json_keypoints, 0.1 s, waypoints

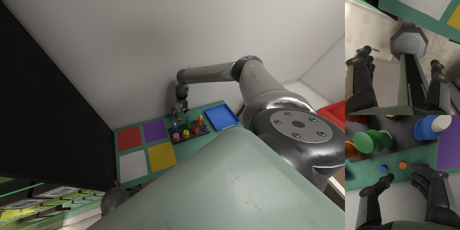R 510 -375 88, 0 0 -100, 39 92 0, 37, tips 0 -28 145, 23 26 146, 0 27 147, -23 27 146. L 211 105 102, 0 0 -100, 0 -100 0, 126, tips 0 76 145, 23 -74 147, 0 -74 147, -23 -74 147. Base. Camera 108 -47 806, 48 -32 -82, -55 -83 0
{"right": {"points": [509.9, -374.8, 208.2, 498.8, -400.8, 88.1, 521.4, -348.3, 88.3], "thumb": [0.0, -28.2, 145.0], "index": [23.0, 26.4, 146.2], "middle": [0.0, 26.7, 146.8], "ring": [-23.0, 27.3, 146.4]}, "left": {"points": [210.4, 104.7, 222.2, 210.5, 32.0, 102.0, 210.6, 178.1, 102.4], "thumb": [0.0, 75.8, 144.9], "index": [23.0, -74.1, 146.5], "middle": [0.0, -74.1, 146.5], "ring": [-23.0, -74.1, 146.5]}, "base": [0.0, 0.0, 0.000]}

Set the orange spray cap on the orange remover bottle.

{"right": {"points": [510.9, -374.2, 181.5, 500.1, -400.9, 61.5, 522.5, -347.9, 61.5], "thumb": [0.0, -28.4, 144.9], "index": [23.0, 26.5, 146.1], "middle": [0.0, 26.9, 146.8], "ring": [-23.0, 27.4, 146.3]}, "left": {"points": [210.8, 105.3, 221.5, 210.7, 32.4, 101.4, 210.7, 178.5, 101.7]}, "base": [-0.1, 0.4, 0.000]}
